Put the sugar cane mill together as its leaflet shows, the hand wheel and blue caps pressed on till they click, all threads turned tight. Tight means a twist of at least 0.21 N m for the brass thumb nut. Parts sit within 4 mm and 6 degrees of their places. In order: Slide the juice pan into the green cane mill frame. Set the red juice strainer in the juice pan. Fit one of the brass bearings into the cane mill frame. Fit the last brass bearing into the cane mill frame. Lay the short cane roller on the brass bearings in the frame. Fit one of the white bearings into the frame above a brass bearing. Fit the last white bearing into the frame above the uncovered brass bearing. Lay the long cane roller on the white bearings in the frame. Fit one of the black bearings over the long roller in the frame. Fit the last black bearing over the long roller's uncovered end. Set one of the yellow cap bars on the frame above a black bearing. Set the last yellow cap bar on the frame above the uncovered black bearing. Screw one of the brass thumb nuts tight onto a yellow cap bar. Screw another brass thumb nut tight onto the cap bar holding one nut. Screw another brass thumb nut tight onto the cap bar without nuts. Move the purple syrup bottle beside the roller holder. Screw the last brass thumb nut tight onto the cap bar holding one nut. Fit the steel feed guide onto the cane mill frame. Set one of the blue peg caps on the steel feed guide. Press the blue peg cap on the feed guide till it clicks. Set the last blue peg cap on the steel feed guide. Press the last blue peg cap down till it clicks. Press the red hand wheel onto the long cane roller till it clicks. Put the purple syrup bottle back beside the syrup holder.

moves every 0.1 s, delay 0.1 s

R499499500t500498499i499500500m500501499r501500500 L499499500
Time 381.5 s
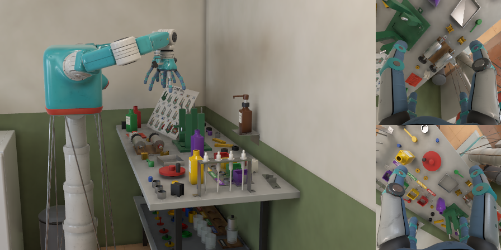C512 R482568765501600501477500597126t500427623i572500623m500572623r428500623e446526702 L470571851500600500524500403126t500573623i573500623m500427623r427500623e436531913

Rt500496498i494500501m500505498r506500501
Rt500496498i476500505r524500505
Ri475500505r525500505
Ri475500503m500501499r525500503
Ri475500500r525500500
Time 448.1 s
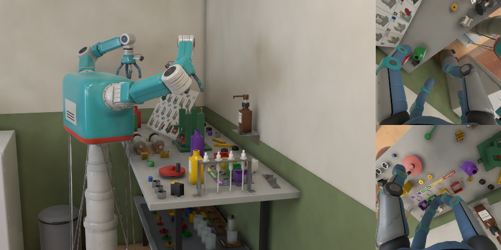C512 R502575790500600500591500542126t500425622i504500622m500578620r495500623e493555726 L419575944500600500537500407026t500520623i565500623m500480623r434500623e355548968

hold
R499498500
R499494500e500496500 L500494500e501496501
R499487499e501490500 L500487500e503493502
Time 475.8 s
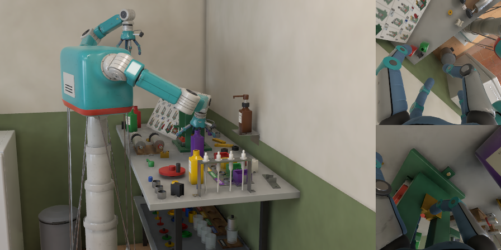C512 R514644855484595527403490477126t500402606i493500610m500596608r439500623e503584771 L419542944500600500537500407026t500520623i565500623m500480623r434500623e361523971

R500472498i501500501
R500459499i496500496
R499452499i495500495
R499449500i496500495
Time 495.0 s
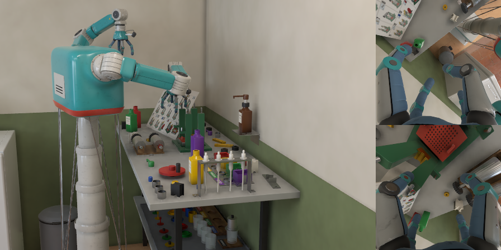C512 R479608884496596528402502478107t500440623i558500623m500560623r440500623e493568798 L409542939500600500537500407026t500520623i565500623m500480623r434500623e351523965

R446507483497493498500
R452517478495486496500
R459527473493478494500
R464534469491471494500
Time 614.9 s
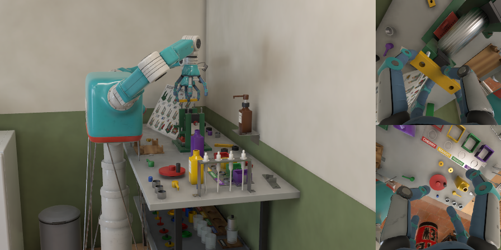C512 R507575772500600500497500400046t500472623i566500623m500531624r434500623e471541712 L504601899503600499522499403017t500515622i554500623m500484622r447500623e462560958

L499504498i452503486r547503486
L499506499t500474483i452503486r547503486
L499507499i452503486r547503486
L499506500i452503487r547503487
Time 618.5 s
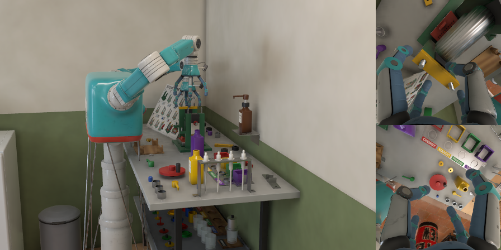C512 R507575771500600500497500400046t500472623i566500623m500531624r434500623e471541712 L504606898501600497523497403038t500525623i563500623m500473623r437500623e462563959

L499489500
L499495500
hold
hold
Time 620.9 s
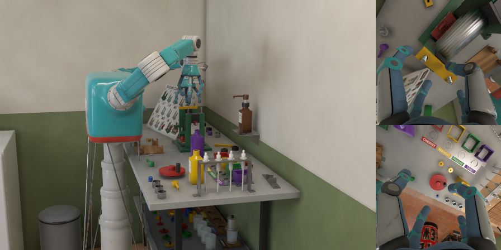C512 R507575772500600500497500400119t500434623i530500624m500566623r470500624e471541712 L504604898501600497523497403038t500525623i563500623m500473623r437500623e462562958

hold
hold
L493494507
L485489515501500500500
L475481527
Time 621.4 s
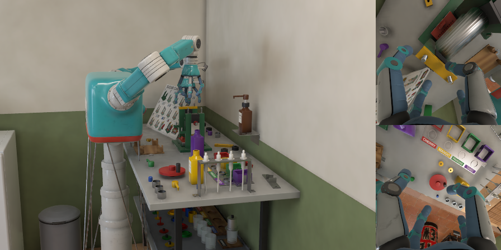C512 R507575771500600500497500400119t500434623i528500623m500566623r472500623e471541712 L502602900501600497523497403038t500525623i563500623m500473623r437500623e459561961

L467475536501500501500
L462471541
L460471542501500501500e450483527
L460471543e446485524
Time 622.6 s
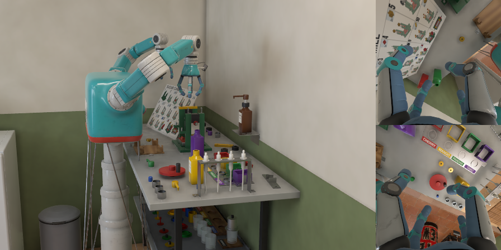C512 R507575772500600500497500400119t500434623i528500623m500566623r472500623e471541712 L464575941500600500523500403038t500525623i563500623m500473623r437500623e411550981

hold
hold
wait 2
L501499500
hold
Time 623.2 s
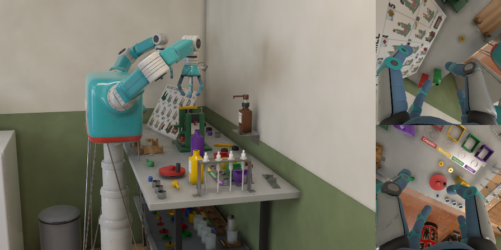C512 R507575771500600500497500400119t500434623i528500623m500566623r472500623e471541712 L465575941500600500523500403038t500525623i563500623m500473623r437500623e412551981

hold
hold
B500500505
B500500518
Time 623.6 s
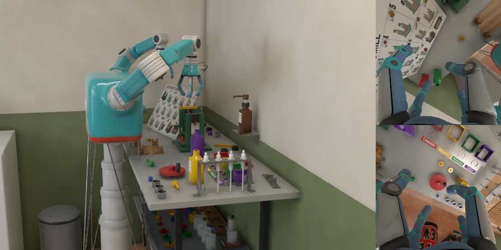C512 R507575772500600500497500400119t500434623i528500623m500566623r472500623e472541712 L465575941500600500523500403038t500525623i563500623m500473623r437500623e412551981

L498499500 B500500536
R499499501 B500501552
B500502560
B500503563
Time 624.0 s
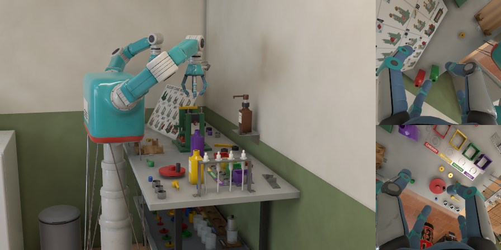C512 R513575781500600500508500400119t500434623i528500623m500566623r472500623e488541720 L453575946500600500533500406038t500525623i563500623m500473623r437500623e393551979

B500505556
B500507543
B500508525
hold
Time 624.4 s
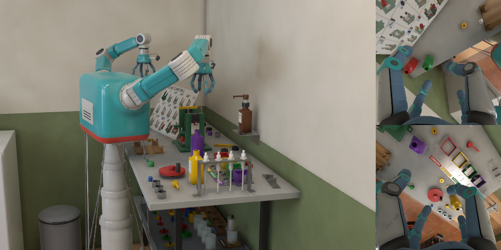C512 R522575797500600500522500403119t500434623i528500623m500566623r472500623e503541729 L438575950500600500547500412038t500525623i563500623m500473623r437500623e376551974

R499498498 L500498499
L499498498
L499499499
hold
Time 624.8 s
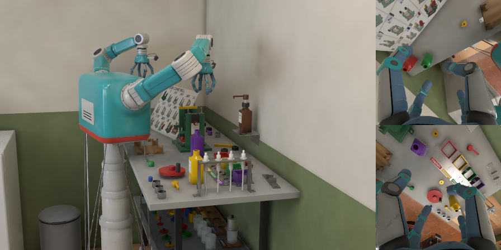C512 R521575796500600500523500403119t500434623i528500623m500566623r472500623e503541729 L437575949500600500547500412038t500525623i563500623m500473623r437500623e376551974

hold
hold
R502499509 B500500500
R507499521
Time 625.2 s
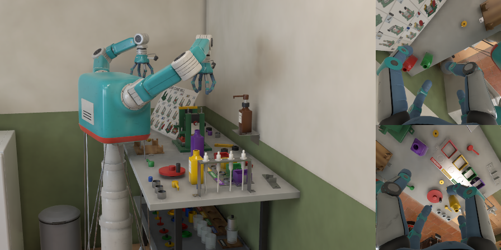C512 R521575796500600500523500403119t500434623i528500623m500566623r472500623e503541730 L437575949500600500547500412038t500525623i563500623m500473623r437500623e375551974

R512499536
R518499549
R522499556
R520500556 L500499500
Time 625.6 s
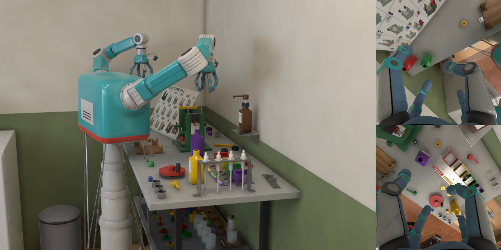C512 R528575814499600500523500403119t500434623i528500623m500566623r472500623e513536748 L437575949500600500547500412038t500525623i563500623m500473623r437500623e375551974

R519503555500498500500
R518509552501496499500e514498550
R516523546501490499500e513505542
R514537539501484499500e514515535
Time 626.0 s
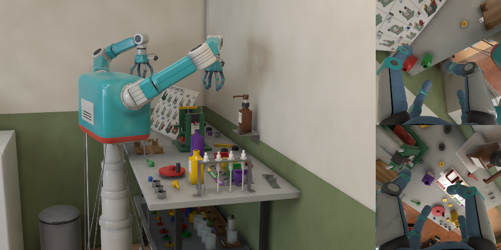C512 R536578838500600500527500404119t500434623i528500623m500566623r472500623e521536770 L437575949500600500547500412038t500525623i563500623m500473623r437500623e375551974

R512547533501480500500e515523530
R511553530501477500500e514526529
R510554530501476500500
R510554530500477500500
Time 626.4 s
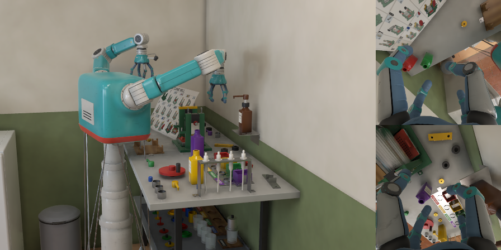C512 R542599852500600500556500417119t500434623i528500623m500566623r472500623e527547783 L437575949500600500547500412038t500525623i563500623m500473623r437500623e375551974

R510553531500477500500
R511554531501476500500
R510554530501476499500
R510554530501477499500e497534535
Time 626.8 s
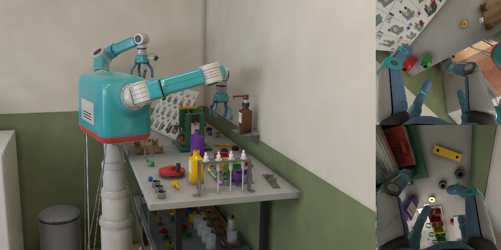C512 R547623866499600500581500441119t500434623i528500623m500566623r472500623e529563798 L437575949500600500547500412038t500525623i563500623m500473623r437500623e375551974

R510552529501478500500
R509549528501479500500
R507537521501483499500
R505524514500488499500
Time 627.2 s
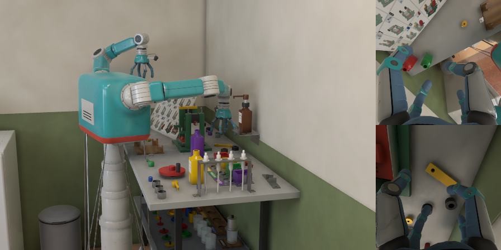C512 R551646878499600500595501469119t500434623i528500623m500566623r472500623e525578813 L437575949500600500547500412038t500525623i563500623m500473623r437500623e375551974

R502510507
hold
hold
hold
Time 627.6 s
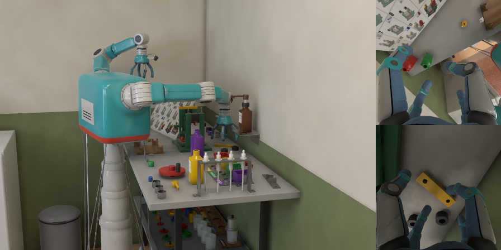C512 R552650881500600500597500476119t500434623i528500623m500566623r472500623e524580816 L437575949500600500547500412038t500525623i563500623m500473623r437500623e375551974

R499502498t500498500
R499507498
R498513498
R498516498
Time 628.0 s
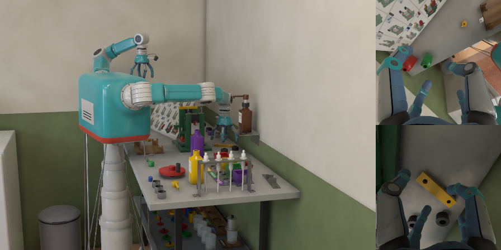C512 R552653880500600500597500476120t500432623i528500623m500566623r472500623e524582816 L437575949500600500547500412038t500525623i563500623m500473623r437500623e375551974

R498515499
R499510500
R500504499
R500500499
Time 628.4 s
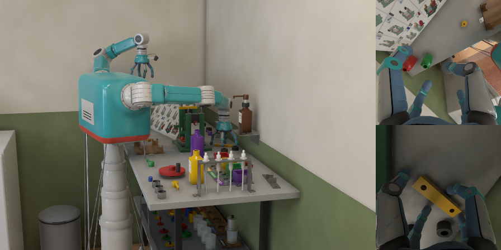C512 R552659880500600500597500476121t500432623i528500623m500566623r472500623e523586817 L437575949500600500547500412038t500525623i563500623m500473623r437500623e375551974

hold
hold
Rt500514500i495500500m500496500r505500500
hold
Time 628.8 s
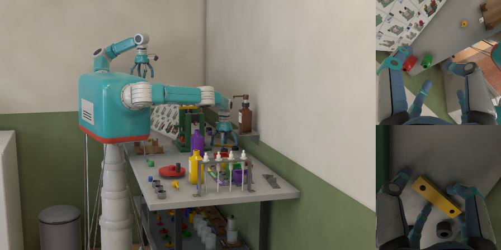C512 R552659880500600500597500476120t500432623i528500623m500566623r472500623e523586816 L437575949500600500547500412038t500525623i563500623m500473623r437500623e375551974

Rt500513500m500496500
Rt500509499i495500500m500496499r505500500
Rt500502500i495500500m500496500r505500500
Rm500496500r505500500
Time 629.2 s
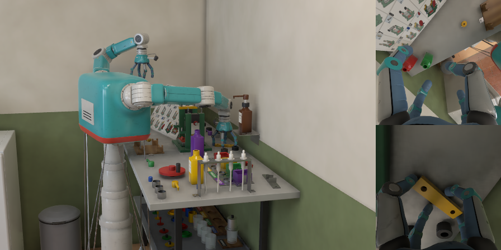C512 R552659880500600500597500476099t500448623i523500623m500560623r478500623e523586816 L437575949500600500547500412038t500525623i563500623m500473623r437500623e375551974

Rt500499500i495500500m500499500r505500500
Ri495500500r505500500
Ri497500500r505500500
Ri501500500r505500500
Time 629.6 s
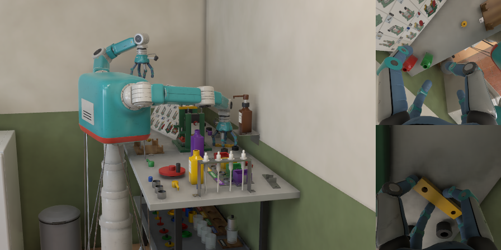C512 R552659880500600500597500476099t500447623i519500624m500560623r483500623e523586816 L437575949500600500547500412038t500525623i563500623m500473623r437500623e376551974

Rt500509500i491500496m500490501r508500496
Rt500522498i475500486m500470499r523500486
Rt500533493i463500473m500453492r534500472
Rt500536491i462500468m500449488r536500468
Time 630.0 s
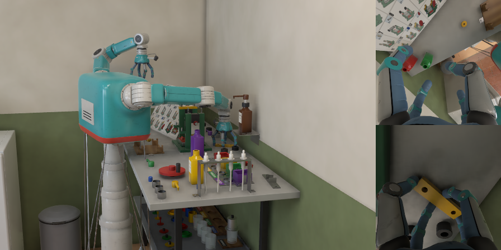C512 R552659880500600500597500476094t500450623i517500623m500557623r485500623e523586816 L437575949500600500547500412038t500525623i563500623m500473623r437500623e376551974

Rt500535491i463500469r536500469
Rr535500470
hold
Ri463500470
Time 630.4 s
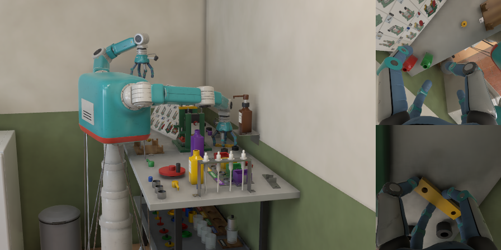C512 R552659880500600500597500476093t500451623i517500623m500557623r486500622e523586816 L437575949500600500547500412038t500525623i563500623m500473623r437500623e376551974

hold
R499496500
R499493500
R500487500
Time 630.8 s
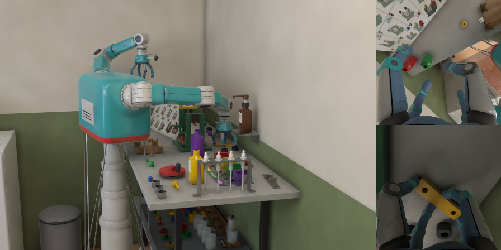C512 R552659880500600500597500476093t500451623i517500623m500557623r486500622e523585816 L437575949500600500547500412038t500525623i563500623m500473623r437500623e376551974

R500482499
R499481499
R499484500r535500471
R499489500e500491499
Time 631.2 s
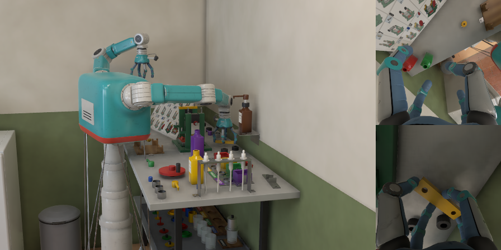C512 R552653880500600500597500476093t500451623i517500623m500557623r486500622e524581815 L437575949500600500547500412038t500525623i563500623m500473623r437500623e376551974

hold
hold
hold
R496490498
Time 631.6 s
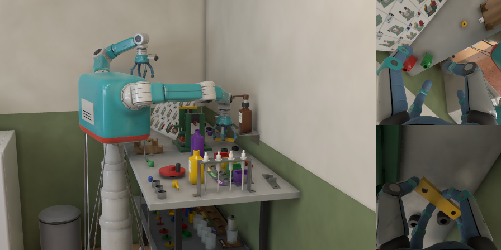C512 R552651880500600500597500476093t500451623i517500623m500557623r486500622e524580815 L437575949500600500547500412038t500525623i563500623m500473623r437500623e375551974

R492479496i463501470r534501472
R486463493
R481451491
R479444491e504464482
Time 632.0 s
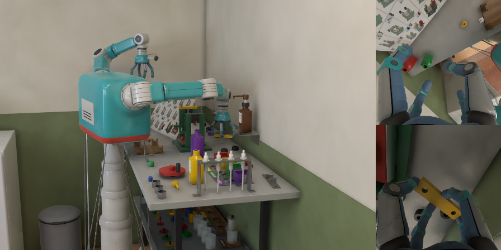C512 R548640878500600500597500476093t500451623i517500623m500557623r486500622e527571809 L437575949500600500547500412038t500525623i563500623m500473623r437500623e375551974

R477443490e501463483
R477441490e499465484
R476442489500499500500e497467485
R475446489500497501500e495469485
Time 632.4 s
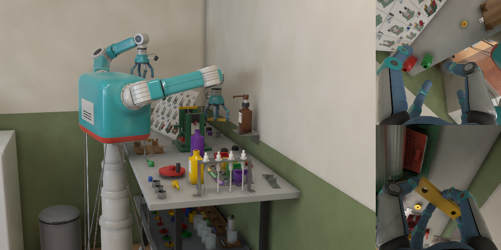C512 R538616874501600500597500476093t500451623i517500623m500557623r486500622e526555801 L437575949500600500547500412038t500525623i563500623m500473623r437500623e375550974

R471452487500494501500i463501471m499450489r534501473
R464467484500486501500
R458481481501479501500i463501470m499451488r534501473
R458493481501476502500i463501470m499451488r534501473
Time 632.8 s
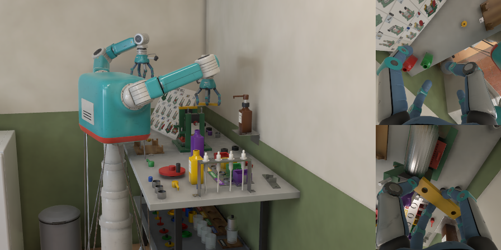C512 R524600868499600501600501492093t500451623i517500623m500557623r486500622e525547794 L437575949500600500547500412038t500525623i563500623m500473623r437500623e375551974

R463500483501477502500i463501470m499451488r534501473
R474504489500484501500i463501470m499451488r534501473
R487504494500492501500i463501471m499451489r534501474e500499497
R495502498i463501471m499451489r534501474
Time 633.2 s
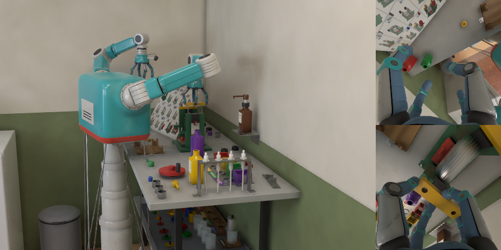C512 R511600862498600501598502520093t500451623i517500623m500557623r486500622e526547790 L437575949500600500547500412038t500525623i563500623m500473623r437500623e375551974

Ri463501471m499451489r534501474
Ri463501471m499451489r534501474
Ri463501471m499451489r534501474
Ri463501471m498451489r534501474
